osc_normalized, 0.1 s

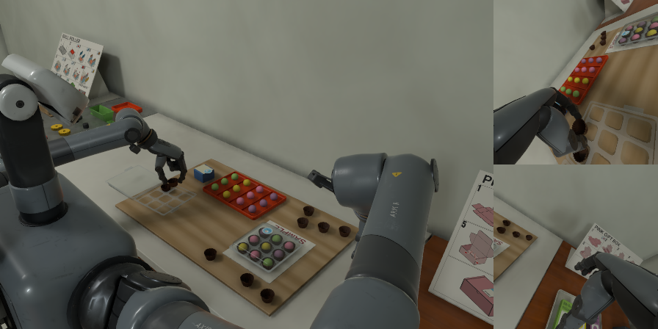R 481 -325 242, -1 0 -100, 99 -13 -1, 96, tips 17 -13 122, 29 106 123, 6 107 125, -18 107 121. L 519 385 70, 0 0 -100, -90 45 0, 16, tips 17 -23 124, 25 -67 125, 6 -44 71, -13 -41 64. Camera -87 -590 750, 60 63 -49, 72 -69 -1

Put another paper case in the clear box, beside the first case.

[0.000, 0.000, 0.000, 0.000, 0.000, 0.000, -1.00, 0.000, 0.000, 0.000, 0.000, 0.000, 0.000, 0.000, 0.000, 0.000, 0.000, 0.000, 0.000, 0.006, -0.006, -0.044, 0.000, 0.000, 0.000, 0.98, 0.000, 0.000, 0.000, 0.000, 0.000, 0.000, 0.000, 0.000, 0.000, 0.000, 0.000, 0.000]
